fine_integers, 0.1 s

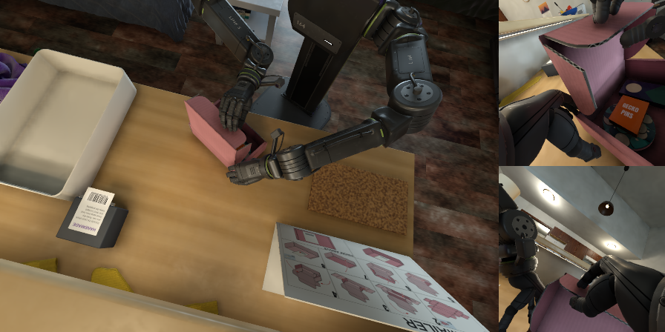R 598 45 181, 71 38 -59, 64 1 77, 20, tips 13 24 104, 15 55 105, 5 59 106, -11 64 103, -23 57 92. L 641 106 60, -18 -28 -94, -85 53 0, 60, tips 12 -3 105, 18 -76 105, 4 -76 105, -11 -76 102, -23 -78 91. Base. Camera 815 220 711, -28 -15 -95, -63 77 6
59819,4533,18130,16066,19562,11804,2035,1332,2403,10377,1455,5460,10482,527,5936,10628,-1056,6395,10344,-2307,5674,9245,64143,10631,6044,13671,-24758,2327,5993,1243,-324,10469,1769,-7556,10544,377,-7598,10520,-1072,-7610,10224,-2279,-7776,9070,0,0,0

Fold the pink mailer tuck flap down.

60587,5232,17058,16769,20323,11615,4191,1332,1203,10377,1623,6478,10471,455,6779,10464,-956,6795,10044,-2207,6874,9145,64205,10664,5986,13638,-24759,2342,5930,1256,-299,10467,1820,-7308,10613,376,-7615,10522,-1075,-7592,10224,-2276,-7780,9091,1,12,3
